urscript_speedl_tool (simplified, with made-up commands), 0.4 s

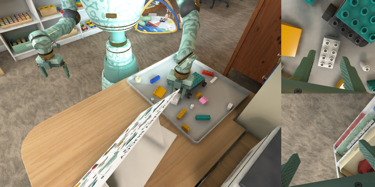R -451 620 694, 0 100 0, 100 0 -2, 110. L 183 609 553, 0 100 -1, 90 -1 -43, 47. Base. Camera 1440, 1 74 67, 100 -1 0

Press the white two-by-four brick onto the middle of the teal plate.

right: speedl(in_tool([0.000, 0.000, 0.000, 0.00, 0.00, 0.00]), a=5)
right: rq_move(0)
left: speedl(in_tool([0.000, 0.001, 0.045, 0.03, 0.00, 0.00]), a=5)
left: rq_move(147)
set_base([0.000, 0.000, 0.000])
